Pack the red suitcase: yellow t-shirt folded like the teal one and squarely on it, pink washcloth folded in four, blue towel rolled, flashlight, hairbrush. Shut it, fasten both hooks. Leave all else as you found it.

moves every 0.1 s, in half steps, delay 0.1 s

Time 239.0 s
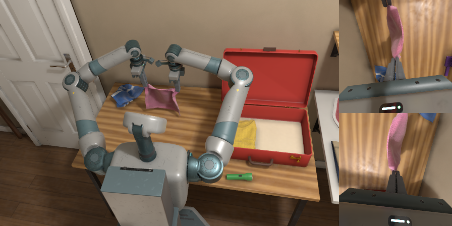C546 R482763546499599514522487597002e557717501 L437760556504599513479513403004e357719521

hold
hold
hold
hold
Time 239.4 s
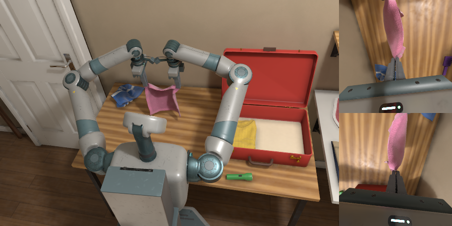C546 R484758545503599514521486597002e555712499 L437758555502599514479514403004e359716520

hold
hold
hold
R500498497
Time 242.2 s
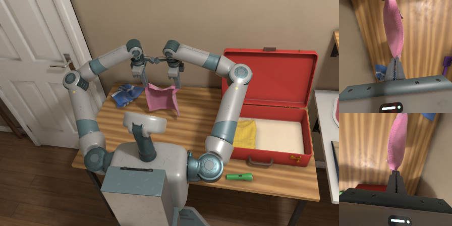C546 R484758545503599514521486597002e555712499 L437758555502599514479514403004e359716520

hold
hold
hold
hold
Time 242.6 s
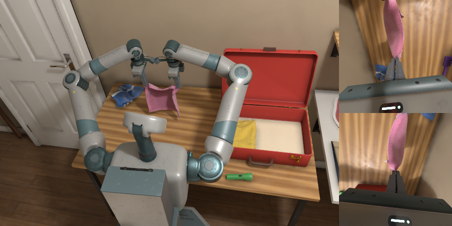C546 R484758545503599514521486597002e555712499 L437758555502599514479514403004e359716520

hold
hold
hold
hold
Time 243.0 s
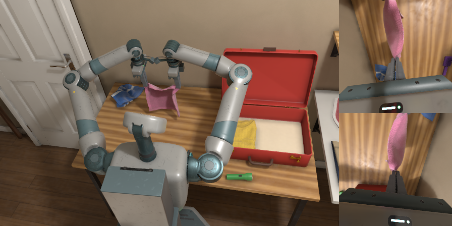C546 R484758545503599514521486597002e555712499 L437758555502599514479514403004e359716520

hold
hold
hold
hold
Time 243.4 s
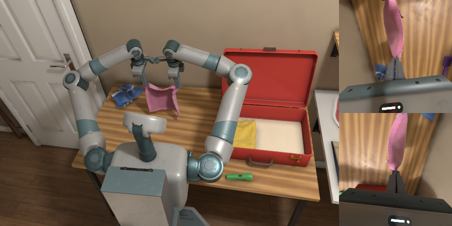C546 R484758545503599514521486597002e555712499 L437758555502599514479514403004e359716520

R500510480 L497508480
R499520464499500502500 L494518465497500500500
R498528453 L491526456
R498528456496500502500 L491528456
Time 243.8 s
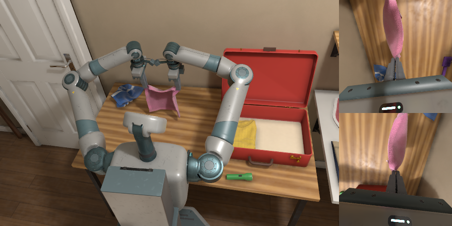C546 R484760542503599514521486597002e556713499 L437760552502599514479514403004e358717520

R498528466494498501500 L494528465494500501500
R501528476494500501500 L495528476
R501526486494500501500 L498526486493498502500
R500526493494500501500e502514504 L499526494493498502500
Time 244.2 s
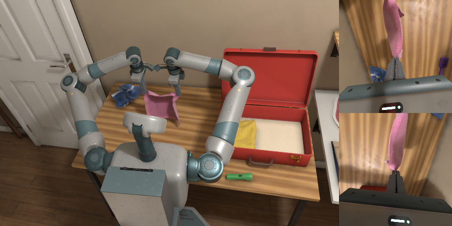C546 R483765537502599511521489597002e559715499 L436765547502599511479511403004e355720520

R501526498493500502500 L501526498493500502500
R500526503492500501500 L502526501492500501500
R500524503490500503500 L500524503492500501500
R501522506492498501500 L501522506492498501500
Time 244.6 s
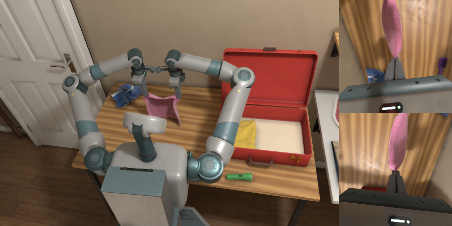C546 R483770537502600507521493597003e559718500 L436770547501600507479507402004e355722521

R503518510492498501500 L502518511492498501500
R504516518492500501500 L504516518490500503500e517510510
R507512528490500503500 L507512528490500503500e526506512
R508512536490500503500 L509512534490500503500
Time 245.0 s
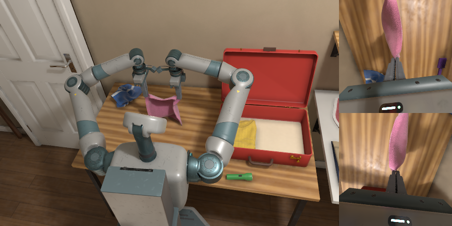C546 R484773539501600501521498598002e558721501 L436773549500600501479501402004e357725522

R511512541490500503500 L510512540490500503500
R512514544492500501500 L510514543492500501500e538500513
R511518546493500502500 L511516546492500501500e537492511
R509522547493500502500 L511520548493500502500e540494510
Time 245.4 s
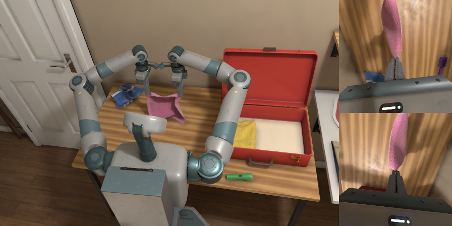C546 R485775546499600495521505598002e556724504 L438776556499600495479495402004e362726525

R511528548493500502500 L510526550493500502500e544508515
R513532550494500501500 L511532551e544520518
R511536548494500501500 L511536548496498502500e542522517
R509534544 L510536543
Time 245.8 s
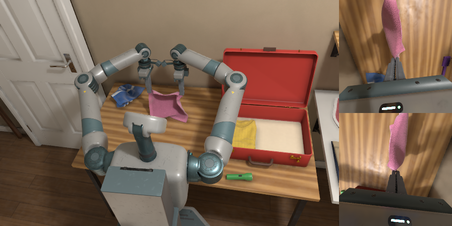C546 R487780555498600491521509597002e553728506 L439780565498600491479491403004e368725526

R509534537 L509534537
R509532532 L509532532500500500500
R507532528503500500500 L507532528
R506530525 L505532526503500500500
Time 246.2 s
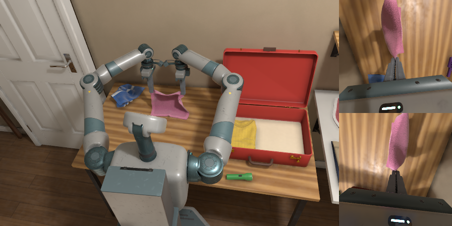C546 R489786561498599490521510597002e549732508 L441786572497599490480490403004e373729529

R505532524506500499500 L505530524
R505530519506500499500 L504530518506500499500
R504530515507500498500 L504530515507500498500
R503526512507500498500 L502526511507500498500
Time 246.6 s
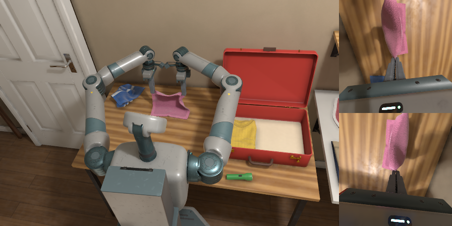C546 R489792566498600492521508598002e549735509 L442792576498600492479492402004e376732530

R501518506506500499500 L501518506506500499500
hold
R501502498
hold
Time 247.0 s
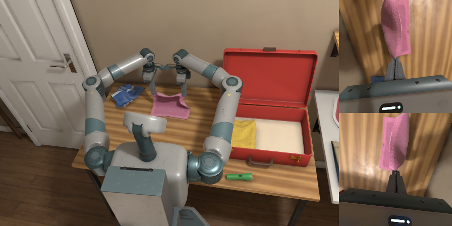C546 R490795567499600495521505598002e549737509 L442795577498600495479495402004e375734530

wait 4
L500498497
hold
hold
R504500495504500498500 L500500497504500498500
R509502492508500499500e518496493 L501502496510500497500
R513506490514502498500 L500506493514502495500
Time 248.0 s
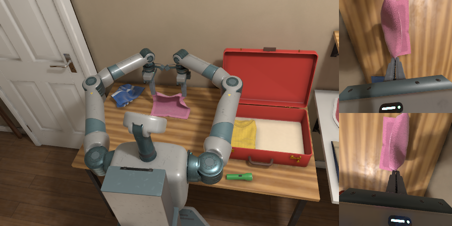C546 R490795567499600495521505598002e549737509 L442795577498600496479495402004e374734530

R512508487517502498500 L502508491515502496500
R508512486518502496500 L500512490518502496500
R504514485521500496500 L501514488521500496500
R500518483524500495500 L496518485524500495500
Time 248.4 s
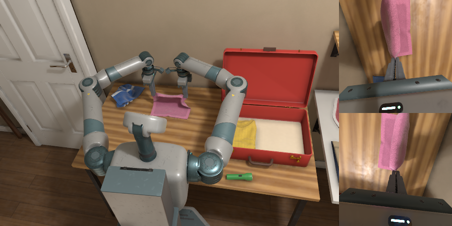C546 R491797565501600504522496598002e555736507 L442797576500600504478504402004e369735529

R499522479526500495500 L496522479528500493500e452506487
R498528473529500495500 L494528475530500493500
R496532472530500493500 L493532472532500491500
R495534471533500493500 L495534471532502491500
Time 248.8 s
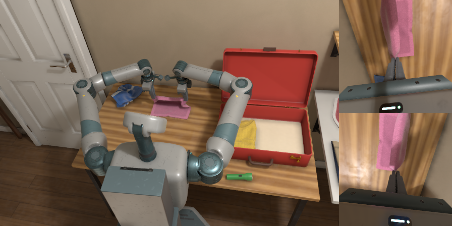C546 R491800563504598519522481596002e561737505 L441801574503598519479519404004e361736527

R496536472532500491500 L492534471530500493500
R496534472530500493500 L493534472530500493500
R496532472529500495500e507510498 L493532472529500495500
R497530475528500493500e502512501 L495530474529500495500
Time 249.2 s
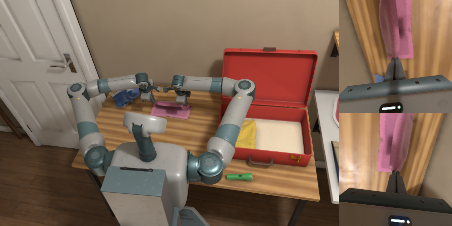C546 R490807558509593536520463591002e564739503 L440807569507593536480537409004e353739524

R497530475526500495500 L497528475528502493500
R495528476525500494500 L495528476525500494500
R496526479524500495500 L496526479524500495500
R497522480521500496500 L496524482521500496500
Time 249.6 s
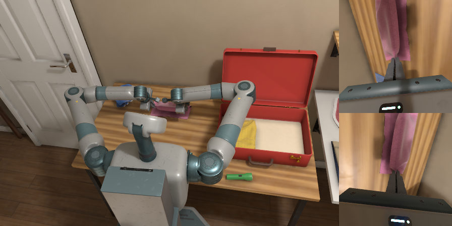C546 R490812554511586550519448584002e564741503 L439812565511586550481552416004e348744522

R498520483518500496500 L495520484520500497500
R498518483516500495500 L496518485518500496500
R498516486515500496500 L498516486515500496500
R498514489515500496500 L498514489515500496500
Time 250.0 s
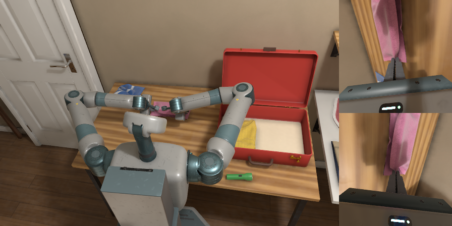C546 R489816551513579559517439577002e563745505 L438816563513579560482561423004e346749522

R497512490512500497500 L500510490512500497500
L500506493
R499502494
hold
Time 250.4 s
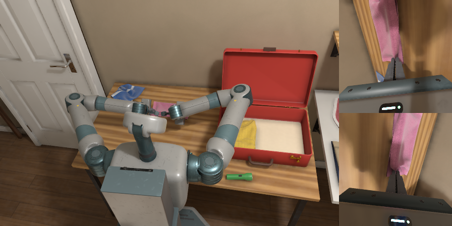C546 R489818550515574565516433573002e561748506 L438818561514575565484567427004e345753521

hold
hold
hold
R503490500499500502500
R504482501496500502500
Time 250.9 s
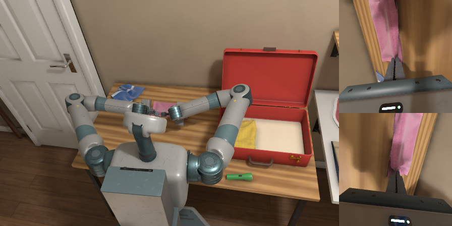C546 R489818550515574565516433573002e561748506 L438818561514574565484567427004e345753521

R504474501493500502500
R506472499492500501500
R504472501492500501500
R506472499492500501500
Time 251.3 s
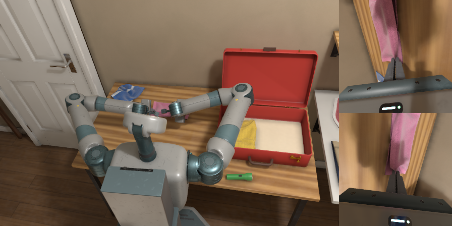C546 R489814550514577562517436575002e562746505 L438818561514574565484567427004e345753521

R504474501493500502500
R506472499493500502500
R507472500493500502500
R507472500492500501500
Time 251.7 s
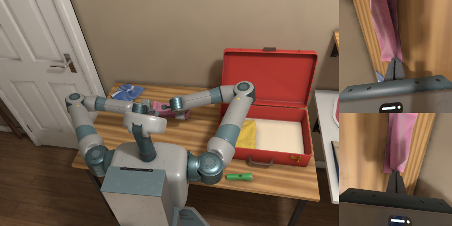C546 R490810550513580559517440578002e564742504 L438818561514574565484567427004e345753521

hold
R503488500
hold
hold
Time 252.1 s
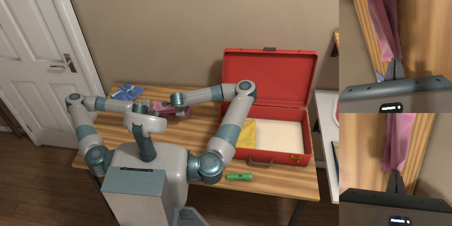C546 R490808551512582556518443580002e565740503 L438818561515574565484567427004e345753521

R502498497
hold
R502504497503500500500e500500500
R502516494507500498500
R502526491512500497500
R501532488514502495500
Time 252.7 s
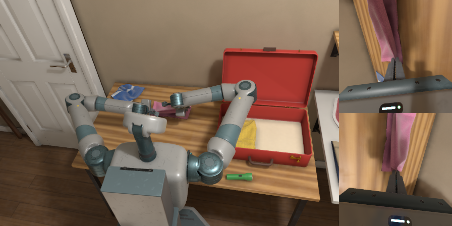C546 R490808550512581557517442579002e565740503 L438818561515574565484567427004e345753521

R500532487515502496500
R500532487514500498500
R498526489511500498500
hold
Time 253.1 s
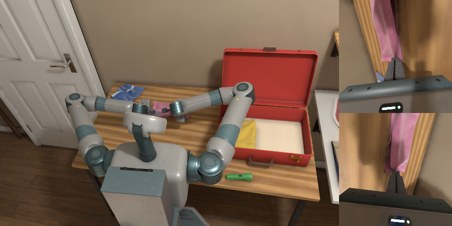C546 R490814549514576563517435574002e563744504 L438818561514574565484567427004e345753521

hold
R500500497501500498500
hold
hold
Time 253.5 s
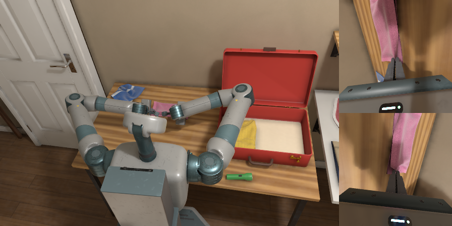C546 R490816548514574565516433573002e563746505 L438818561514574565484567427004e345753521

R502496504500500500510 L501496506500500500510
R506492509500500500515 L503492510502500501514
R505490514 L503490512
R504488511500500500508 L504488511500500500508
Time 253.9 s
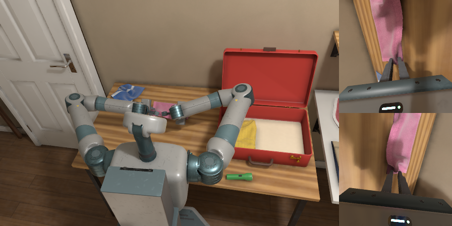C546 R490816549514574565516433573017e563746505 L438818562514574565484567427018e345753521

R502490507 L502488507e504488501
R500490503500500500509 L502490504500500500509
R500492503 L502492501
R500492500 L501494498
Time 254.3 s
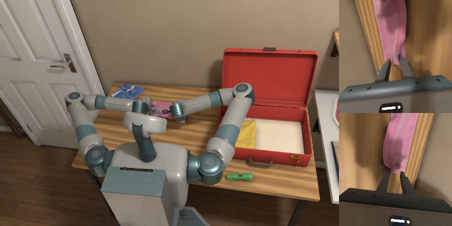C546 R491814551515574565516433573034e563745504 L439817564514574565484567427035e346751522

R501494496 L500494497
R500496490 L499496492
R499496484 L495496486
R499496479 L493496480
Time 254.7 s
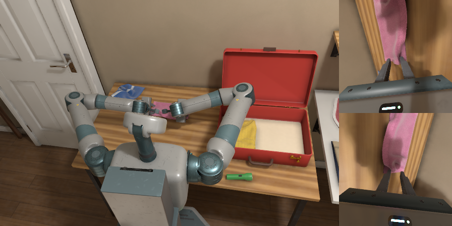C546 R491813550514574565516433573034e563745504 L439816563514574565484567427035e346751522

R499498474 L492496474
R497498470 L492496471
R497498470e496496502 L492496471
R497496470 L491496473
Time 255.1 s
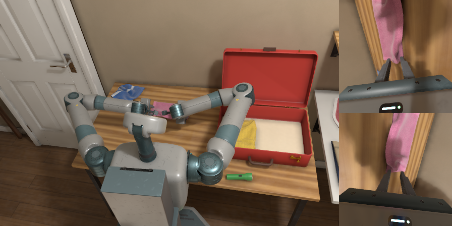C546 R490813547514574565516433573034e563745504 L437816560514574566484567428035e345751521

R501490473497500500500 L491490476497500500500
R501480476493500502500 L491482476492500501500
R503466477485500504500 L490468480485500504500
R503454477479500504503 L490454480479500504500
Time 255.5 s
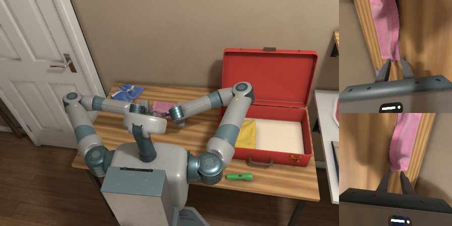C546 R490812543514575564516434574034e563743504 L436815556514575564484566427035e343750520

R503444477474500505500 L492444481472500507500
R501440478472502507500 L492438481472500507500e500436493
R502454484478500506500 L495454486478500506500e501450496
R502474491488500503500 L497472490
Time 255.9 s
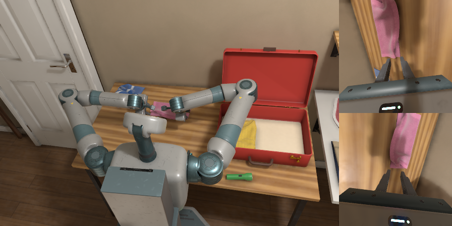C546 R490804539512583554518445582037e566736502 L434807553511584554482555418035e342742519

L499492494
hold
hold
hold
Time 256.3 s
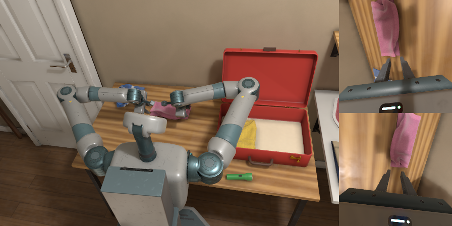C546 R490801538511587549519450585037e567734500 L434803552510587549481550416035e342738518

R507498498503486500497
R512498497503472500500
R520500497504460498500
R521500496506458499500
